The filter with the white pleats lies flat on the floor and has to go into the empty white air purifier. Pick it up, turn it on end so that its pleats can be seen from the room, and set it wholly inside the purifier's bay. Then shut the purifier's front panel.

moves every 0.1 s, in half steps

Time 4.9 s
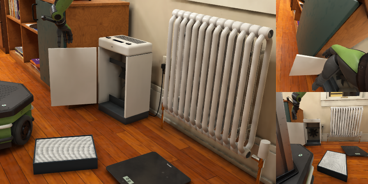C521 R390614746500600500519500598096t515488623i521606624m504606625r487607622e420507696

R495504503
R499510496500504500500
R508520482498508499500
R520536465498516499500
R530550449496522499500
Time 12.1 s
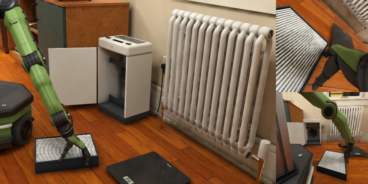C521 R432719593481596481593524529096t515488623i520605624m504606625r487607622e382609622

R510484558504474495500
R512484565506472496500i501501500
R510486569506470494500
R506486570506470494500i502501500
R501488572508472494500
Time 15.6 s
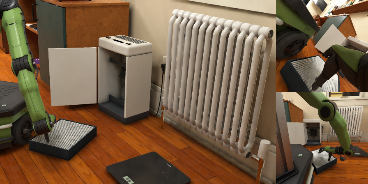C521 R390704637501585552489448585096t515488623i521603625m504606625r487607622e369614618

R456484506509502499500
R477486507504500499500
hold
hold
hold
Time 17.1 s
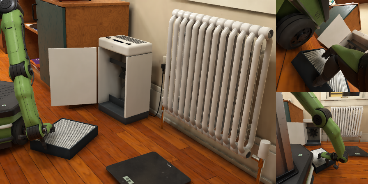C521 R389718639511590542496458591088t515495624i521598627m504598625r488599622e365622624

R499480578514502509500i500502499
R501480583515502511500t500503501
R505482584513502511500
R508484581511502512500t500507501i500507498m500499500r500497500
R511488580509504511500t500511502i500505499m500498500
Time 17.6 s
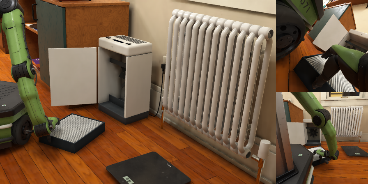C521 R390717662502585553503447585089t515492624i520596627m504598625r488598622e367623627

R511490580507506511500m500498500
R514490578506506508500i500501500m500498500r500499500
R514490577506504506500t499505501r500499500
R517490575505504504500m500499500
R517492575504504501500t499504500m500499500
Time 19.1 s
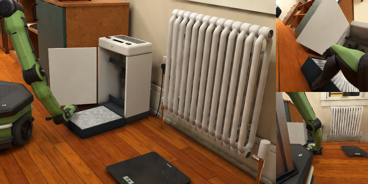C521 R405720712507579560513439578094t517489623i521598625m504598625r488599622e372632648

Rt496507502
Rt496508502
Rt495509502
R504484495499498496500t495510502
R511482491497498495500t494511501
R511472493497498503500t493511501
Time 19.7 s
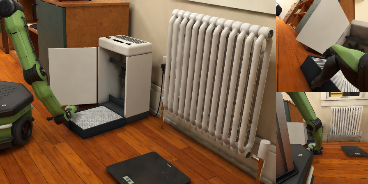C521 R407720710508581558513441580092t518491624i521598625m504598625r488599622e373631648

R507460498497498514500t491512501
R506444502494498523500t492513501
R508430503488498528500t492514502
R511418506484498528500t491515502
R512412508480498527500t490516502
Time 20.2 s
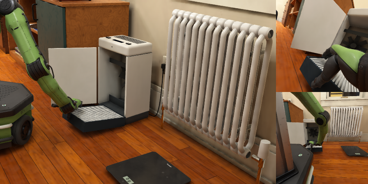C521 R409708711487587548526456586092t519491623i521598625m504598625r488599622e382620636

R514408513476496521500t489517502
R518408517471496516500t488517502
R519414519468496508500t487518502
R518424521466498499500t486519501
R518436523467500491500t486519501
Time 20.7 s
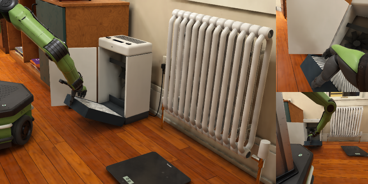C521 R414690717478595522530485594091t518492624i521598625m504598625r488599622e404595634

R518444523470498483500t486520501
R518450521473496474500t486521501
R518452521477496469500t486523501
R520456522482496466500t487524501
R524458523487494464500t487525501
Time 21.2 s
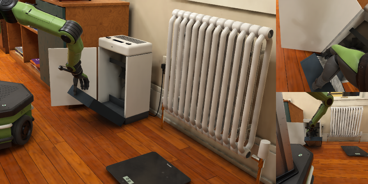C521 R418679722501600499528501596094t515489623i521598625m504598625r488599622e418576649

R527456526489490463500t488527501
R530456531493486464500t488528502
R536456536498486463500t488530502
R543456540500486462500t488531502
R553460543503486465500t489534502
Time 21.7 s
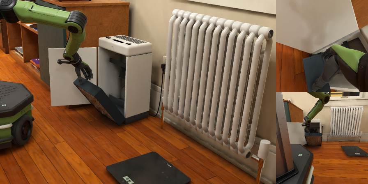C521 R425667730530595494520500598096t514487622i521598625m504598625r488599622e423566661

R562464548508486469500t489536502
R570470549513492475500t490538502
R576478549517496480500t493540502
R562482546522500486500
R551480543520502490500t504504501
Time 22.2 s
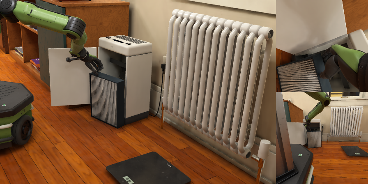C521 R442656743549587503517487598059t504524624i521598625m504598625r488599622e422573658

R546482539520504492500t509483502
R545484534517506493500t510474501
R540488531518506498500t509477500
R535490527515506499500t505486499
R522488522509502492500t502494499
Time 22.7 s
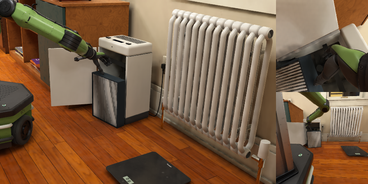C521 R454652753553584513521473594086t515497625i521598625m504598625r488599622e417588655

R508486515500496487500
R498484499491496484500
R499484485486502485500
R510494470488514492500
R519508458492522497500
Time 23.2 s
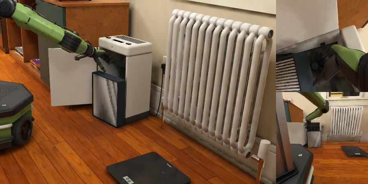C521 R456649750561579503523478595088t515495625i521598625m504598625r488599622e416589656

R526516450496528501500
R529518446497532501500
R530518443499534502500
R527516444502534501500
R517510463500522500500
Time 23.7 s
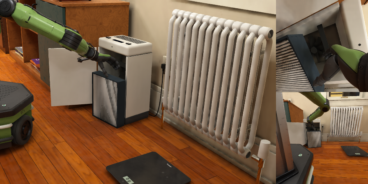C521 R465653736558580485550480584088t515495625i521598625m504598625r488599622e417587655

hold
hold
hold
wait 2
R495504496
R493504496
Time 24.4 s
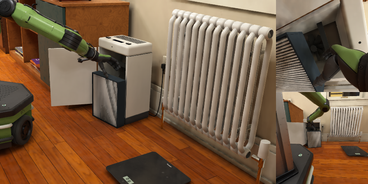C521 R465653736558580484551481584088t515495625i521598625m504598625r488599622e417587655

hold
hold
R487512494505506504500
R479522489508510509500
R475532487511512512500
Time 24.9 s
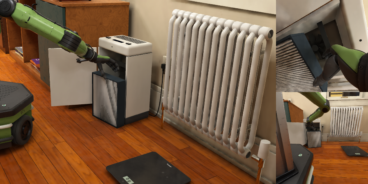C521 R462656734553583484555480581088t515495625i521598625m504598625r488599622e416589654

R476540490512512515500t500502500i500497500m500498500r500497500
R477544492514512515500t500506501i500497501
R479542493514512513500t500502500i500498500m500497500
R479536493513512513500t500503500i500498500m500499500r500497500
R477530492511510510500t500510501i500494501m500497500r500495500
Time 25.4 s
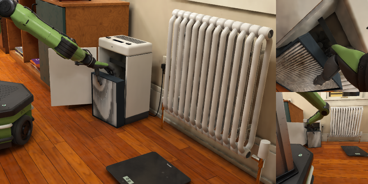C521 R457665733541590489566479572081t515499625i520595626m504595625r488596622e412596652

R485518495506506506500t501519501i500489501m500495500
R491510497t501521500i500489501m500494500
Rt501516499i500490500m500493500r500502500
Rt500488498i501508499m500497500r500496500
Rm500495500
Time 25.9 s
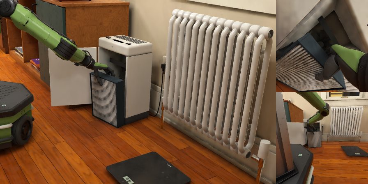C521 R456667733538592490569479569065t515509625i521590626m504588625r488590622e411598652

Rm500495500r500495500
Rt500500499i500502500m499500500r500497500
Rt500512500i500495500m500500499
Rt501522499i499489500m500497499r500498500
Rt501525498i499485500m500493499r500497500
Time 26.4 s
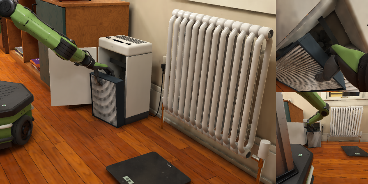C521 R456667733538592491568479570058t516513624i521586626m504586625r488587622e411598652

Rt501520498i500488500m500491500r500496500
Rt501521497i500490499m500487499
Rt501522496i500490499
Rr500495500
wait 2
R493494496503500499500
R485482493
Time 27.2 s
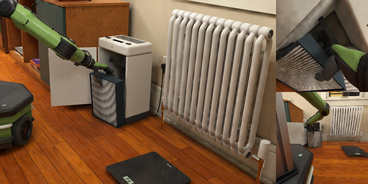C521 R455666733538592491568478570055t516513624i521583626m504584625r487585622e412596651

R476464496503502497500
R469450498502504494500
R468448506504508493500
R470454513504510493500t498523496i500492500
R475468517504508495500
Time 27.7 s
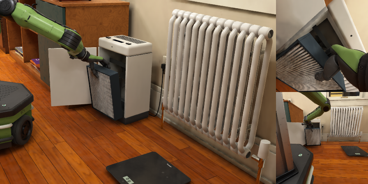C521 R449654734542590492571473565055t517513624i521583626m504583625r487585622e416587653

R482480517503506499500
R489492509503504499500
hold
R496502501
Rt497523496
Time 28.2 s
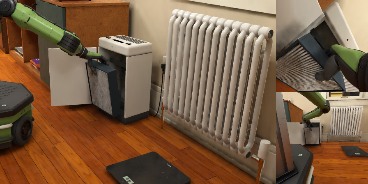C521 R447651736542590492572472563055t517513624i521583626m504583625r487585622e415590653

R497502503
R502502507499498497500
R506504513497498497500
R516504522497498497500
R525502532
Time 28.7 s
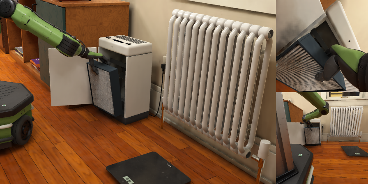C521 R449651738543590491572472564055t516513624i521583626m504584625r487585622e414595655

R530502536
R531504534501500498500
R530506531
R526508528
R521508524
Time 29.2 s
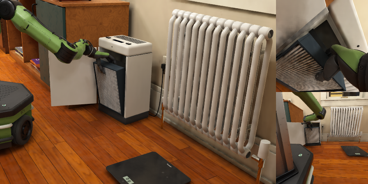C521 R459652747544589490571472564055t515513624i521583626m504584625r487585622e410605662

R516510520
R511512517500500500500
R504514512
R497510508500500500500
hold
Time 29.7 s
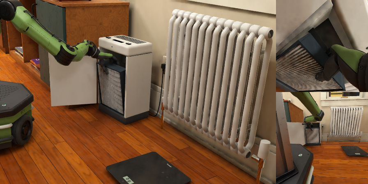C521 R463654750543590490571473565055t515513624i521583626m503584625r487585622e408609666

R495506503
hold
R495508503t498517498i500494500m501492499r501497500
Rt499506500i500498500m500497500r500499500
Rt500499500i500501500m500501500r500501500
Rt500498500i500502500m500502500r500502500
Rt500497500i500504500m500503500r500504500
Rt500497500i500504500m500504500r500504500
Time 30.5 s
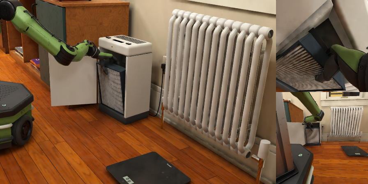C521 R463654750543590490571473565062t515510625i520586626m503587626r487589622e408609666

R495508503500502500500t500494500i500505500m500505500r500505500
R493508502508504503500t500487500i500512500m500512500r500512500
R489508501516506503500t500482499i500516499m500517500r500513500
R490504499518506504500m500512500r500510499
R490500499518506504500i500506498r500505499
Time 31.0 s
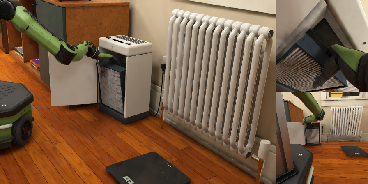C521 R462654750540592498575469559096t515490624i521604625m503604626r487604622e409607664

R489496501518506504500m501501499
R487496500518506504500i501500500
R487496500516504503500
R487496500514502503500i500499501
R488496498510502501500
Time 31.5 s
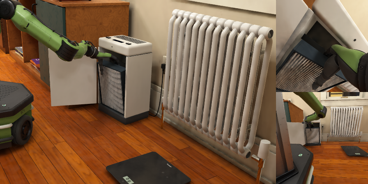C521 R460652750536593510578464551096t515489624i521605624m504605625r487605621e411601660

R487496496506500500500
R486494491501498498500
R484492486496496494500
R484488486492498493500
R482486485490500492500
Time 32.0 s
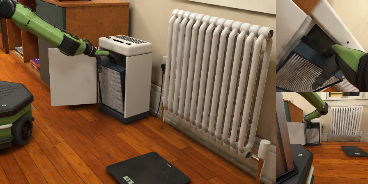C521 R457647747539592509576462553096t515490624i521604625m504605625r487605621e415594657

R477488482490502492500
R467490478489502494500
R450488481489502496500
R432486488
R425480508503498503500
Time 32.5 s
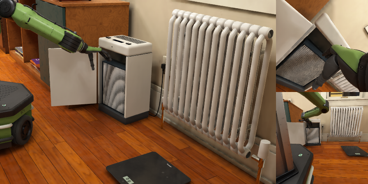C521 R445642742542591502575464555096t515490624i521604625m504605625r487605621e416589656

R424472531511494506500
R424464544516494508500
R429456548519494506500
R436450546520494505500
R440446545520494505500
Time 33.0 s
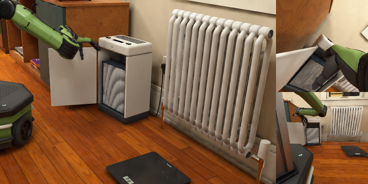C521 R428628753536591518575460553096t515490624i521604625m504605625r487605621e413599660

R445442549520494503500
R451440551522494503500
R454442556526494505500
R458450562525494506500
R460470567523496512500
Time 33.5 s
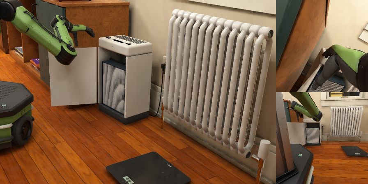C521 R419612766530587538574453548096t515490624i521604625m504605625r487605621e408610671

R464494568520496515500
R470512557514496513500
R475520542509498510500
R479516525504500506500
hold
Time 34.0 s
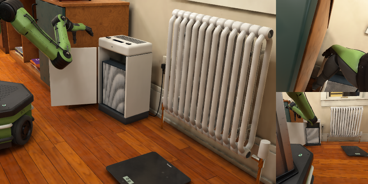C521 R414611777519585548578457545096t515490624i521604625m504605625r487605621e399619681

R485510508
hold
R485514508
R482532509497500503500
R480552508494502506500
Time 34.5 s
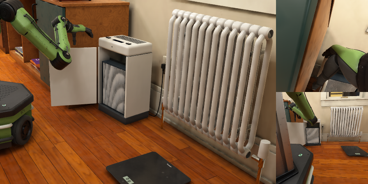C521 R414615777517587547579459546096t515490624i521604625m504605625r487605621e399620681

R477562505491502508500
R477558501490500505500
R482542485485498495500
R486524466480496485500
R491512446475496479500
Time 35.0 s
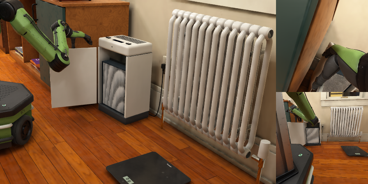C521 R413624770520592534577464553096t515490624i521604625m504605625r487605621e397621676

R494508430475500479500
R500510424475506481500
R509514423474512483500
R521516427474516483500
R531516432476520483500
